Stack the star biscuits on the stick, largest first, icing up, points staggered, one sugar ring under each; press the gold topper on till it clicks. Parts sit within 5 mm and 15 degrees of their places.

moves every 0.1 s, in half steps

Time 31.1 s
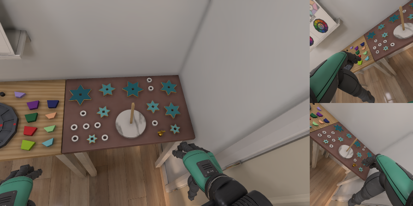C559 R542631274500600500473500596096t515488623i521606624m504606625r487607622l472604602e580650212 L450641260499600500528500404096t515512623i521394624m504394625r487393622l472396602e373600217

hold
Lm500502500
Li498500500m500519499r500511501l500502501
Li496500500m500544485r500542494l502524507
Li495500500m501555462r502563467l506554496
Lm502540457r503550448l507560468
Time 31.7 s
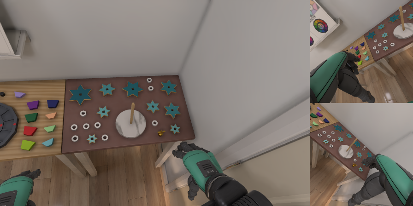C559 R542631274500600500473500596096t515488623i521606624m504606625r487607622l472604602e580650212 L450641260499600500528500404075t515512623i517395624m505448598r488451601l476439605e373600217

Li498500500m502516470l505537455
Ll501510465
Lm500501494l500500486
Lm500500495r500499495l500499494
Rm500498500
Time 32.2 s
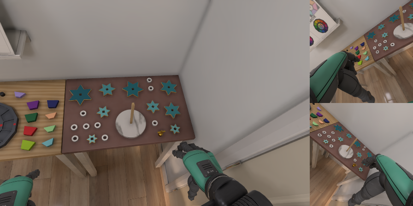C559 R542631274500600500473500596096t515488623i521606624m504606625r487607622l472604602e580650212 L450641260499600500528500404072t515512623i515394624m506456575r490460568l479461561e373600217

Ri498500500m500481499r500489501l500498501
Ri496500500m500456485r500458494l502476507
Ri495500500m502445462r502437467l506446496
Rm502460457r503450448l507440468
Ri498500500m502483470l505463455
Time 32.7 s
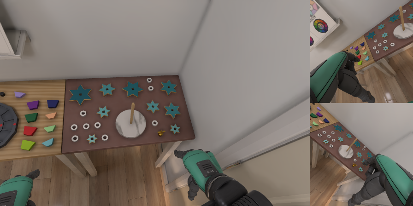C559 R542631274500600500473500596073t515488623i516604624m505547590r489542590l477549597e580650212 L450641260499600500528500404072t515512623i515394624m506456574r490460566l479461560e373600217

Rl501490465
Rm500499494l500500486
Rm500500495r500501495l500501494
B502500499
B506501496
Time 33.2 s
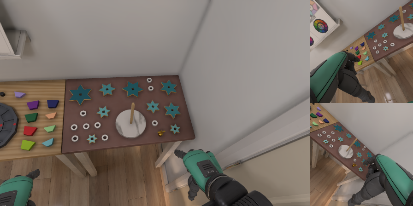C559 R542631274500600500473500596071t515488623i515606624m506543574r490540567l478539560e580650213 L450641260499600500528500404072t515512623i515394624m506456574r490460566l479461560e373600217

R499500502 B513503492
B519504488
B525504485
B530505482
B535506479
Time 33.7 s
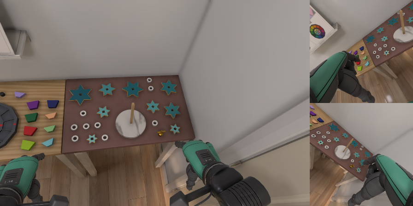C559 R542631281500600500479500598071t515488623i515606624m506543574r490540566l479539560e577650217 L450641272499600500522500402072t515512623i515394624m506456574r490460566l479461560e371600231

B538506477
B540507475
B542507474
B542507474
B541507475
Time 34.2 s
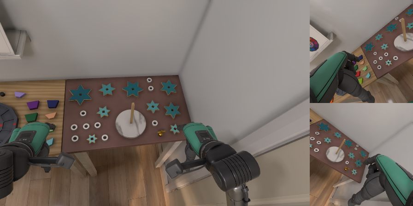C559 R543631292500600500487500599071t515488623i515606624m506543574r490540566l479539560e572650226 L450641291499600500514500401072t515512623i515394624m506456574r490460566l479461560e368600259

B540507476
B537506478
B533506480
B528505482
B523504486
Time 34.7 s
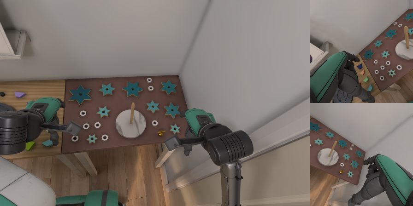C559 R545631303500600500496500600071t515488623i515606624m506543574r490540566l479539560e568650234 L452641310499600500505500400072t515512623i515394624m506456574r490460566l479461560e368600283

B517503490
B511502494
hold
hold
hold
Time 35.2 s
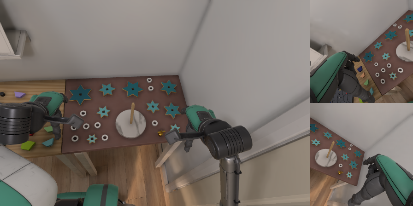C559 R545631305500600500497500600071t515488623i515606624m506543574r490540566l479539560e568650237 L453641314499600500504500400072t515512623i515394624m506456574r490460566l479461560e368600290

hold
L499500502
hold
hold
hold
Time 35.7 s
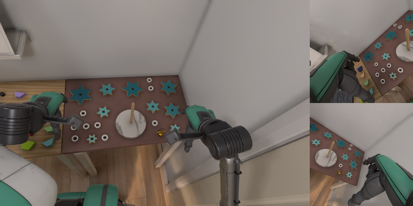C559 R545631305500600500497500600071t515488623i515606624m506543574r490540566l479539560e568650237 L453641313499600500504500400072t515512623i515394624m506456574r490460566l479461560e368600290

R497516517t500503501i500497501 L498518512499502497500t500497501i500503501
R492534539t500509502i500492502e502510508 L494540531500506493500t500496501
R486554565t500511501i500489501e503516518 L490566554500510488500t500492502i500508502m500500498r500500498l500500498
R482568584t500512500i500488499e503512518 L487584571500514484500t500498501i500502501m500501500r499500500l501500500
R481580593t500509497i500489493e502506520 L486594577498514483500t500501500i500499500r500500501
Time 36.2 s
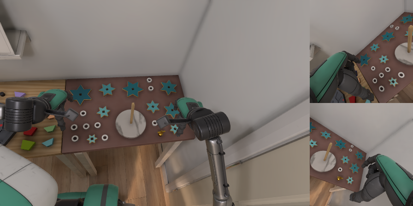C559 R542644320500600499497501600050t515501624i515591625m506543574r490540566l479539560e568652239 L451656326508600499495500400064t515507625i515400625m506457573r490460566l479461559e360609295

R480582595t500509492i500488486e502502524 L486598577498514483500m500500501r500500501l500500501e449568524
R481584597t500512484i500488484e501498531 L485600579499516481500e452570519
R481582597t501510485i501492489e502490533 L484598581499516481500
R479586596t500504492e500486539 L484602581499516481500
R481584597502502501500t500503497i500501499e497486549 L485602583499516481500
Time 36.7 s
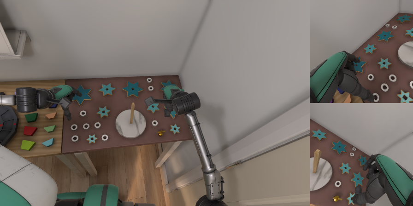C559 R537666346500600499497501600029t516515608i516576607m506543574r490540566l479539560e568650249 L448683347524597495481499402066t515509624i515398625m506456574r490460566l478461560e349628300

R484580592502512508500t500503499i500498500r500500499l500500499e495486550 L484596588497514482500
R485576586503526515500t500502499i500499501r500501500l501500500e495486550 L483590594497514482500
R487576587504538521500t500501499i500497500e489480551 L481568602497514482500e496536507
R487582592507546525500i500501500r500500501e485476558 L481548602497514485500e515558518
R488584597510550527500i500501500e480476563 L486532582498510487500e514558515
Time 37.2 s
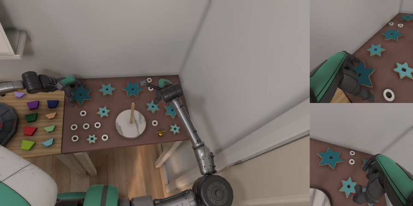C559 R533688371484599503526501597026t516518607i516575608m506543574r490540567l479539560e565645264 L443702371536592487467499405066t515509624i515398625m506456574r490460566l478461560e349644304

R487586596512550528500i500501500e475476571 L491530552
R486582589513550526500r500500499e467476573 L495512525502502497500
R487576580515546522500e462480575 L499504506501500498500
R488564562513534517500e463488564 L500498500
R491548543508522509500e471490543
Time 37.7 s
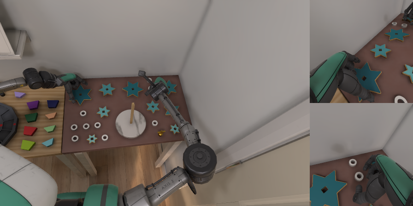C559 R529706391470593520557501582026t516518606i516575608m506543574r490540566l479539560e556640282 L443705376538591486466500406066t515509624i515398625m506456574r490460566l478461560e350650305

R497526521e482496527
R499506506503504502500e494496506
hold
hold
R502514501t500503500i500497500 L500516500500502500500t500497500i500503500
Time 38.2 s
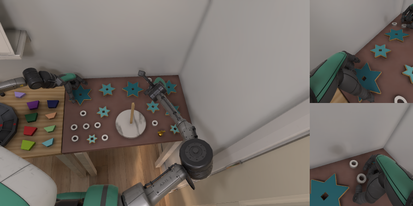C559 R528709394469592524561500579026t516518606i516575608m506543574r490540566l479539560e554639286 L443705376538591486466500406066t515508624i515398625m506456574r490460566l478461560e351649305

R504524505t501508500i501492500e490492513 L498526503t500492500i500508500
R505520503498500499500t501511500i501488500e490494513 L499522502t500488500i500511500
R503506502t501509500i501489500e496496502 L499510502t500489500
Ri501495500 Lt500490500i500508500
Rt499498500i500500499 Lt500495500i500504500r500500499
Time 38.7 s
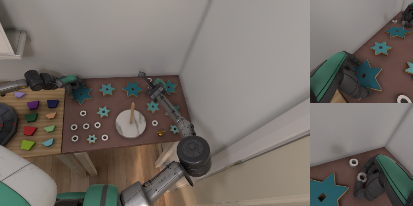C559 R529712394469592524561500579011t518527607i518565608m506543574r490540566l479539560e552638287 L442708377538591486465500406046t515494624i515411626m506456574r490460566l478461560e351651305

Rt499495499i501497498m500500499r500500499l500500499 Lt500492500i500509500m500500497r500500497l500500498
Rt499498498i501494497m500500497r500500497l500500497 Lt500487500i500514500l501500497
Rt499501499 Lm500500497r500500497
Rt500504500i501494499m500500497r500500497l501500497 Lt501485500i501514500m500500497r500500497l501499497
Rt500506499i501494499m500500497r500500497 Lm500500497r500500497
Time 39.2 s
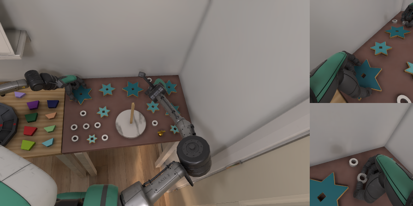C559 R529712394469592524561500579011t518526606i518562607m506543570r490540562l479539556e552638287 L442708377538591486465500406044t515493625i515412625m506456569r490460562l479460556e351651305

Rt500506499i501493498m500500497l500500498 Lm500500497r500500497l500500498
R500500500i501492497m500500497r500500497l500500498 L500500500t500489500i500510500l500500499
R499482497500498500500i501491497m500500497l500500498 L500498500t500497500i500504500m500500501r500500501
R497458489500492500500t499504497m500500497r500500497l500501498 L500496500t500501500i500499500l500500501
R488434465500478500500t499502498i501493497m500500497l500501498 Lt500501500i500499500
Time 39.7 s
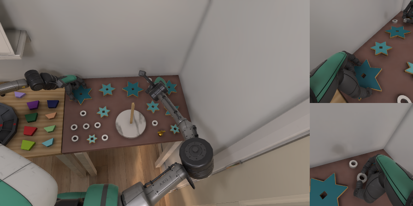C559 R528707393468592522558500582010t518528607i518563609m506543565r491540558l479540553e554637285 L442708377538591486465500406046t515495625i515411625m506456569r490460561l479460555e351651305

R479424440500462500500t499500499i501495498m500501498r499501499 L501494498t500501500i500498500
R474420425502450501500t499500498i501494497r499502500l500501500 L502488497t500502500i500498500
R471418419501446503500t499501498m500501500l500501500 L501484498t500506500i500494500m500500501r500500501l501500501
R469416418501446503500t499503498i501494497r500502499 L500484500t500511500i500490500m500500503r500500502l500500502
R469416418499444502500t499504498i501493497m500501499l500501499 L499486502t500511499i500490499m500500504l500501502
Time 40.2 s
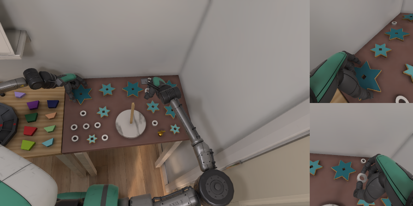C559 R521686372461592507517499599011t518527607i518562608m506544564r490542557l478541552e564640265 L443705377538591486465500406060t515504625i515401626m506456571r490460563l479460557e351650305

R469414418499444502500t499505498r500501498 L498490499r500500502l500501502
R469416418498444503500i501492496 Lm500500502r500500502l500500502
R468418419496446502500i502491496 Lt500501500i500499500
R469422425497448501500 L500500500m500500501r500500502
R475434439499460502500 Ll501500501
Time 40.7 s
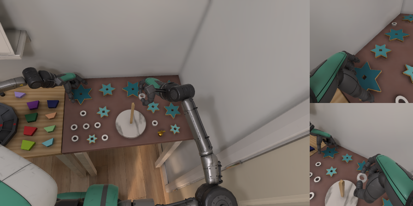C559 R513666352461592490473500596011t518528607i518562609m506545563r490543556l478542551e566645257 L442704376538591486465500406067t515509624i515397625m506456574r490460565l478461559e350650305

R484450456499474502500
R492472477497488501500 L500500500500502500500
R498490492497496501500
Rt499502498i501492496
Rt499500498i501494497
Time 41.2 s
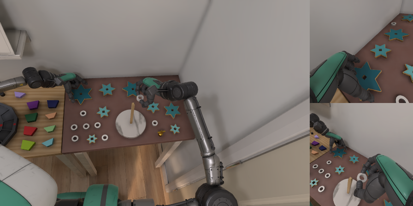C559 R511660346462591485462500593011t518528607i518563609m506545563r490543556l478542551e566644257 L442705377538591486465500406066t515509624i515398625m506456574r490460566l479461560e350650305

R498500499t499499498m500500501r500500501 L500502500t500496501i500503501
R489500491t499500499m500499502l501499501 L502518504500498500500t500490501i500508501
R478500483i500496498r500500502 L505534507t500487500i500511500
R474500481m500499502l500499501 L504528505498498499500i500510499
R478502483 L501512503i500509499
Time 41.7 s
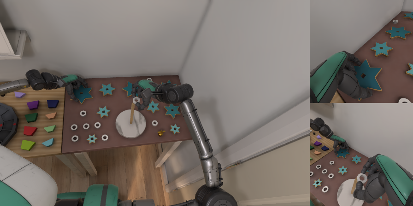C559 R507660343462591484462500593012t518526607i518562608m506544565r490543558l478541552e567645256 L443709378539591486466500406049t516497624i515408625m506456574r490460566l479461560e352652306

R486504488 Lt499495500i500506500
R492504493 Lt499488500i500512501m500500497r500500498l500500498
R496506500 Lt500483500i501516501r500500497
R497512501 Lm500500497l500500497
R500520500 Lt500487500m500500497r500500497
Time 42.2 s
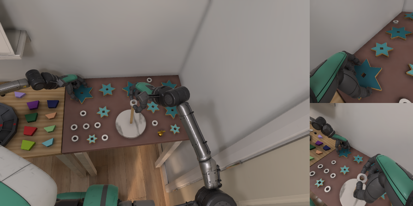C559 R505662341462591484462500593012t518526607i518562608m506544566r490543558l478541552e567647255 L443709378539591486466500406044t516493624i516411626m506456571r491460563l479461557e352652306

R500526500 Lm500500497r500500497l501500498
R500538500 Li500515499m500500497r500500497l501499498
R500554500t500502499i501495498
R500568500 Lm500500497r500500497l500500498
R501580498
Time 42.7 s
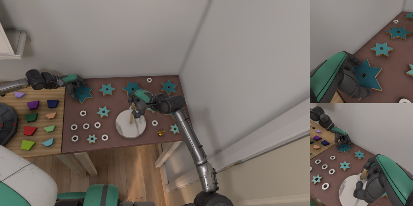C559 R505676341462591484462500593011t518526607i518562608m506544566r490543558l478541552e567651253 L443709378539591486466500406044t516493625i515412625m506456566r491460559l479460554e352652306

R501592498t499501499 L499506497500500500500m500500497r499499497l500500498
R500598500t499502499
R500592500t499503498i501494497m500501499r500500499e503510490
R501582498i501493497m500501498l501501499 Lm500499498r500499499l500499499
R501568498t499504498i501492496r500500498
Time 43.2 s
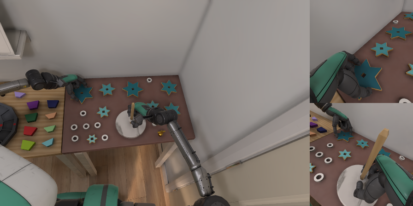C559 R505700341462591484462500593012t518527607i518563609m506545564r490543558l478541552e568656250 L443709378539591486466500406044t516493625i515412625m506455563r490459557l478459552e352652306

R500554500t500504498i502491496m500500498l500501499
R500540500i502490495 Lr500498499l500499499
R500526500
R500514500t499503498i501491496
Rt499500498i501493497
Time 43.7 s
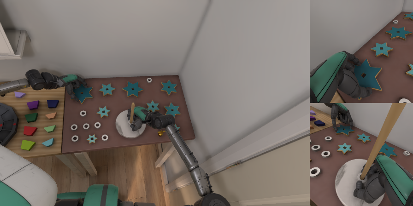C559 R505708341462591484462500593011t518527607i518563609m506545563r490543556l478542551e568656251 L443709378539591486466500406044t516493625i515412625m506455562r490457556l478458551e352652306

Ri501494497m500500501
Rm500500502r500500501l501499501
Rt499501499i501496498 L500504496
R501498498t500501500i500499500m500500499l500500501 L506486490
R501496498t500500501i500501500r500500499l500501499 L513466477
